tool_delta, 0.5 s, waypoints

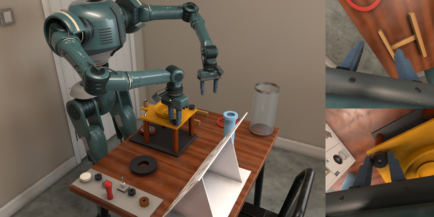R 28 646 1085, 0 100 0, -70 0 71, 29. L 212 667 1402, 0 100 0, -96 1 -29, 58. Base. Camera 818, -2 47 88, 100 4 0

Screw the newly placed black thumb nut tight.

R500499500500500501513 L500500500
